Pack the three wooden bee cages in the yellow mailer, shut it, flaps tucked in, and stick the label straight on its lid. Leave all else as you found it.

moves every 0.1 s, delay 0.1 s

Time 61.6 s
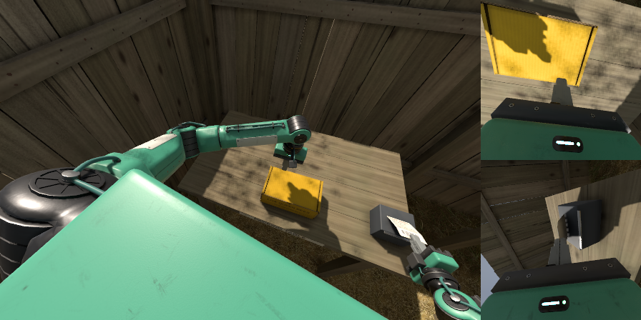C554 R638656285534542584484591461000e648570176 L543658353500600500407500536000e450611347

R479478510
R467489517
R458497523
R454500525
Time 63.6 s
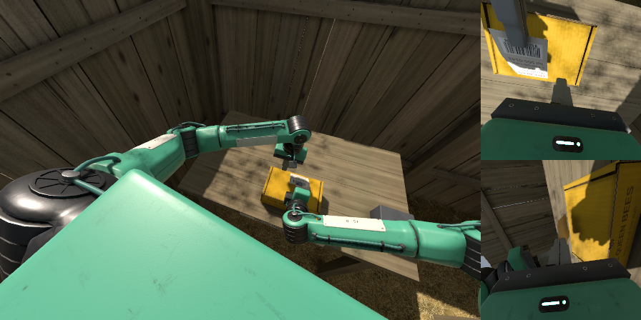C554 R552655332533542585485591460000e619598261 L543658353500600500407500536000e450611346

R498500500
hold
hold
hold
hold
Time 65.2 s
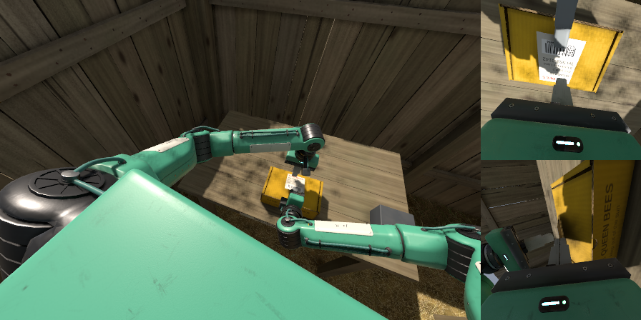C554 R550665329532542585485591460000e614605261 L555665348499600500406500535000e462615342

R498515495 L500518498
R499508497 L499514499
L500510499
L500506499
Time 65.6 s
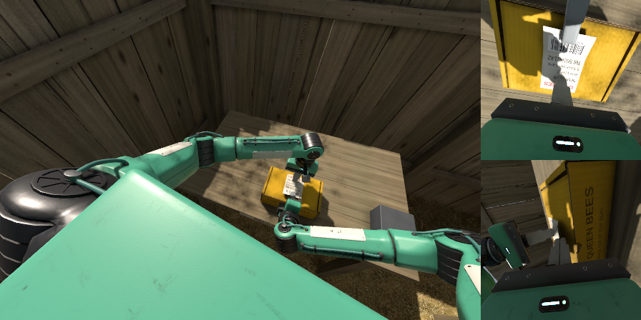C554 R550670328532542585485591461000e613607260 L556672347500600500406500535000e463616341

hold
hold
R500500499500500500513
hold
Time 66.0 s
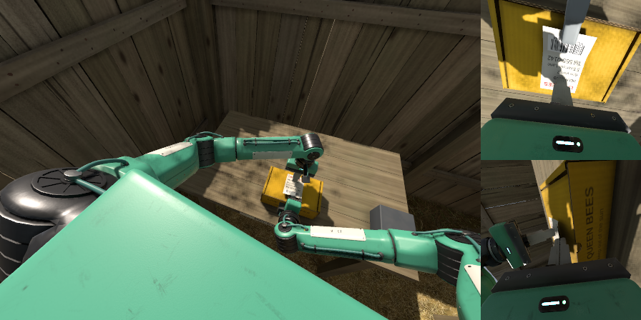C554 R550670328532542585485591461002e613608261 L556672348500600500406500535000e463616341

hold
hold
R498499495 L500506499
R495499487
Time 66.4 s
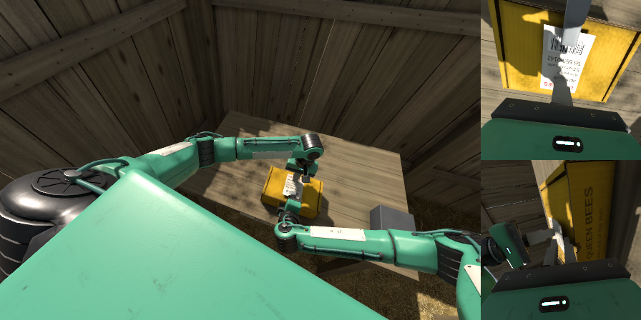C554 R550670328532542585485591461013e613608261 L556672348500600500406500535000e463616341

R493500480
R492500476
R492501477
R493504479
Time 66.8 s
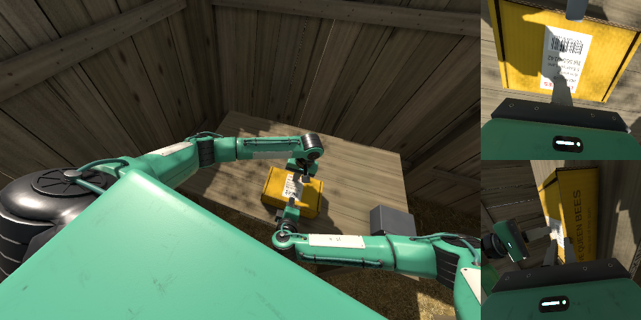C553 R546670319532542585485591461013e613611259 L556672348500600500406500535000e463616341

R494511485
R498520494
R501522502
R503517507
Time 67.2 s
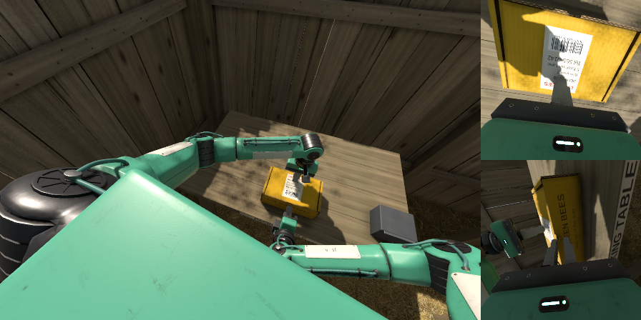C553 R545677314533542585485591461013e610616257 L556672348500600500406500535000e463616341

R503511507
hold
hold
hold
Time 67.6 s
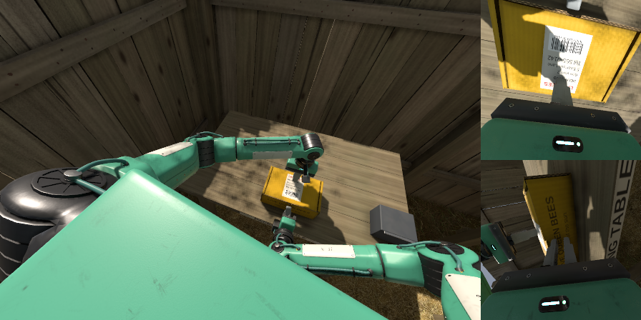C553 R545681317533542585485591461013e609616257 L556672348500600500406500535000e463616341

R500500500 L498505495
L496504488
L493503480
L491503476
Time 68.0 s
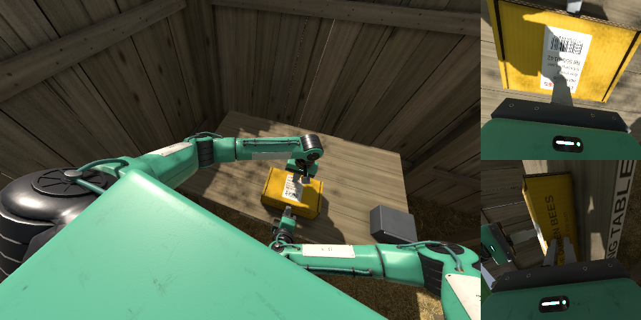C554 R545681316532542585485591461013e609616256 L555672345500600501406500535000e461618340

L490502475
L490501476
L490501477
L491501478
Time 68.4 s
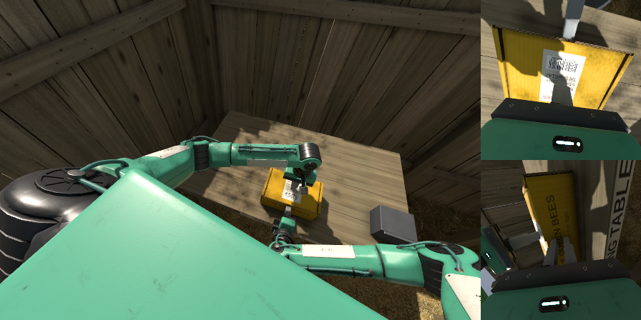C554 R545681316532542585485591461013e609616256 L552672337500600501406500535000e458620339

L492501479
L493501481
L494501485
hold
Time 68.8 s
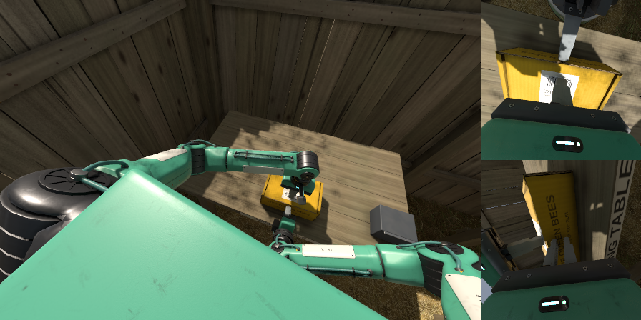C554 R545681316532542585485591461013e609616256 L548672327500600500406500535000e456622337

hold
hold
R500495492500500500527 L499490499500500500540
R501490485 L499478499
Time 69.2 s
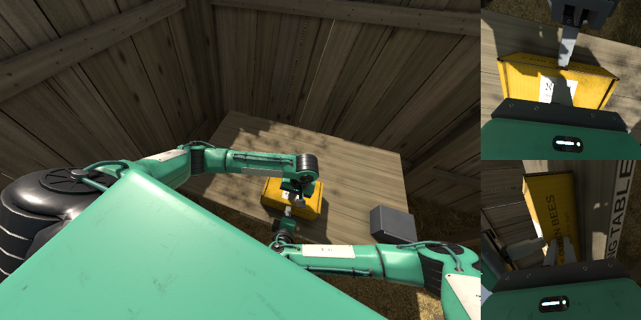C554 R545680316532542585485591461013e610616256 L548672326500600500406500535000e455622338

R505481481 L496465502
R511472481 L490458504
R516465484 L481458506
R519462488 L475462509e481474521
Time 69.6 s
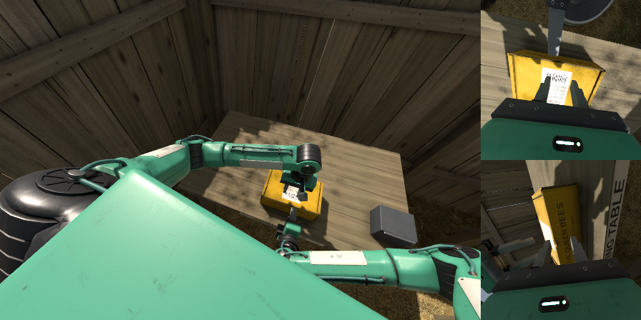C554 R548673309532542585485591460040e614613254 L545659327500600500406500535040e454618341

R520462490 L478471508e482468523
R518466491 L485480506e487472518
R514474492 L492490502e494484509
R510482494
